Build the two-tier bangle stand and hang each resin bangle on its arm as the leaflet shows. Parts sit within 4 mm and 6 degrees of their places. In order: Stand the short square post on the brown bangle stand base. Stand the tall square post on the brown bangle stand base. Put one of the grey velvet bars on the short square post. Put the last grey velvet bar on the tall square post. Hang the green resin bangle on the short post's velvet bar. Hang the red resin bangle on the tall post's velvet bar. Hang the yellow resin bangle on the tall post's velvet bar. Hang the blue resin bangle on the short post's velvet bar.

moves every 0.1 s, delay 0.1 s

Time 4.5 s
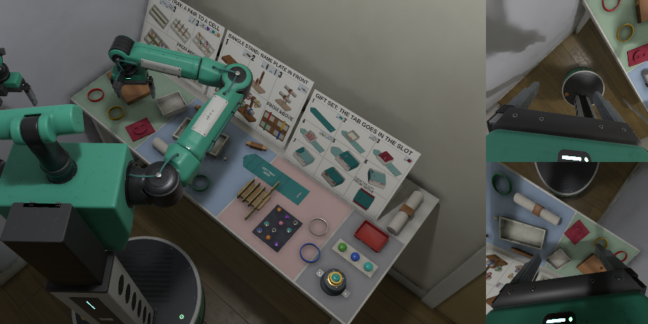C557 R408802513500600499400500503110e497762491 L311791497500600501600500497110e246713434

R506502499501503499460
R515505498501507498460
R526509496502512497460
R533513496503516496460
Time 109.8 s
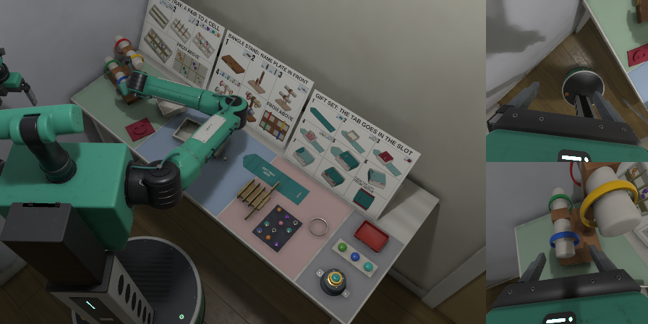C557 R388839559460570558582500557089e494799490 L311791497500600501600500497110e246713434

R534498472e536496477
R534502474e534496476
R526503481
R517503487
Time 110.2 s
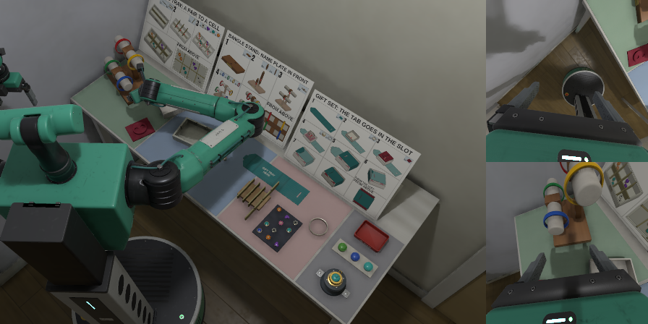C557 R402838548460570558582500557089e508797481 L311791497500600501600500497110e246713434

R507501494
hold
R500499499
hold
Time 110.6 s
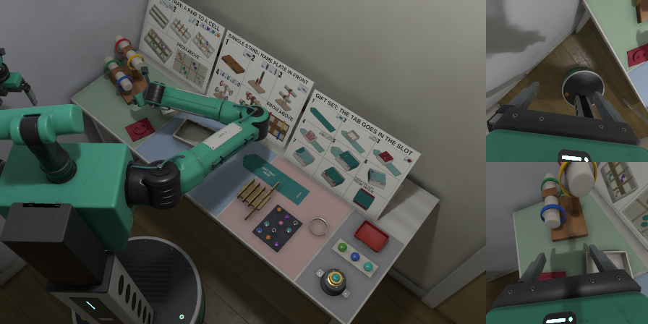C557 R404839546460570558582500557089e512797477 L311791497500600501600500497110e246713434

hold
hold
hold
hold
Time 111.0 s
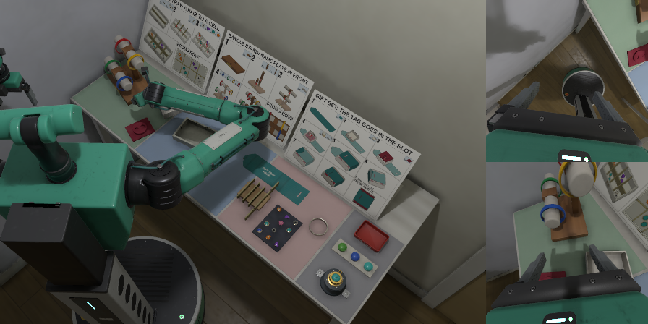C557 R404839546460571558582500557089e512797477 L311791497500600501600500497110e246713434

hold
hold
